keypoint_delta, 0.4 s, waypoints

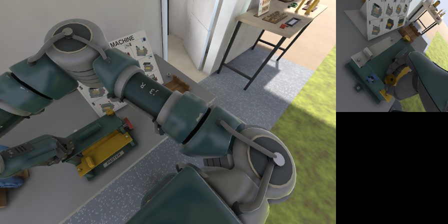R -340 392 93, 0 100 0, 50 1 87, 20, tips 15 30 124, 24 63 124, 6 65 124, -10 42 57, -22 42 51. Base. Head -39 57. Camera 548, 0 84 55, 100 0 0

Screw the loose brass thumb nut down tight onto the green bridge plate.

R500500499496499531506499470t503515496i499494498m500496499r501499500l501499500 B500499500 E502500
